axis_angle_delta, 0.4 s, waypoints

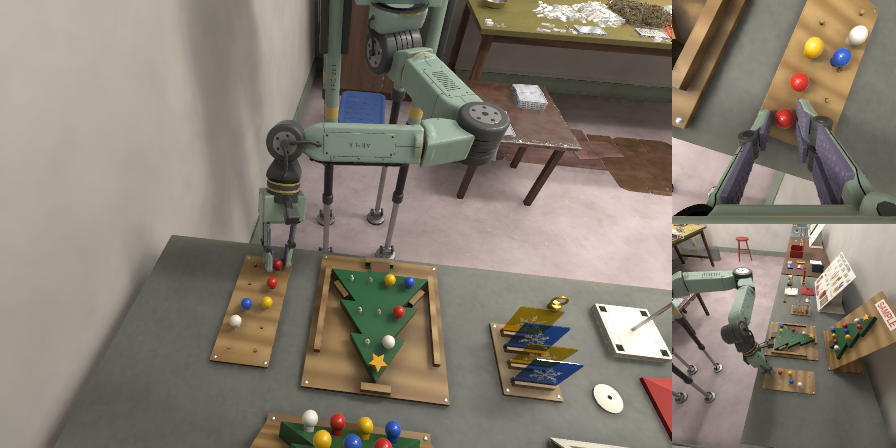R 690 -285 795, 42 -12 -90, 22 -95 23, 28. Camera 1128 -213 1392, -66 7 -74, 6 100 4

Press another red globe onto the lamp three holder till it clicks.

position: 0.0 0.0 0.0; gripper: 0.0
